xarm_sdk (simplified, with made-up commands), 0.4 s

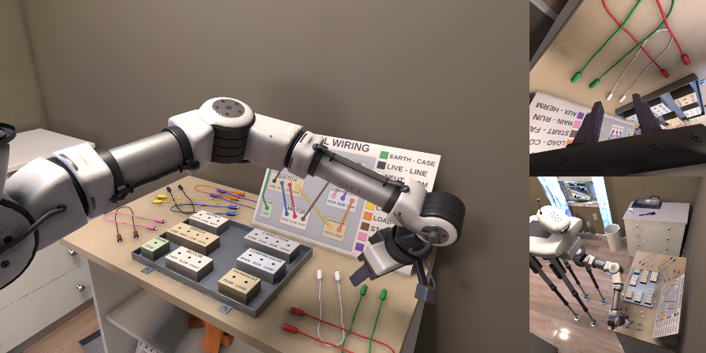R 734 -300 104, 26 48 -84, -88 47 0, 44. Base. Camera 126 -439 560, 78 49 -39, 53 -85 1
arm.set_servo_cartesian([733.6, -299.9, 103.7, -179.7, 33.1, -117.8])
arm.set_gripper_position(344)
base.move(0.0, 0.0, 0.0)

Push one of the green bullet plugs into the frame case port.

arm.set_servo_cartesian([779.5, -289.0, 98.5, -179.9, 45.2, -155.5])
arm.set_gripper_position(281)
base.move(-0.2, 0.2, 0.0)
